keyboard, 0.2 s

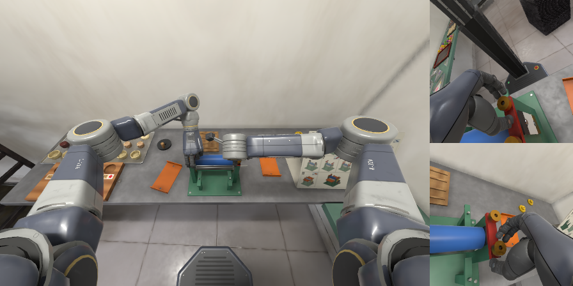R 102 510 356, 0 100 0, 54 1 84, 38, tips 15 20 124, 24 74 125, 6 74 125, -10 41 59, -22 40 55. L -102 509 359, 0 100 0, -12 0 99, 39, tips 15 -21 124, 24 -75 126, 7 -74 125, -10 -41 59, -21 -39 54. Base. Head 0 48. Camera 1528, 0 75 67, 100 0 0

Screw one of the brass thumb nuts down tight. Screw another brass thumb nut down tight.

R> d1 s1 q20 z2 ring -1 1 2 little -1 1 -1 L> a2 f1 q20 ring 0 -1 3
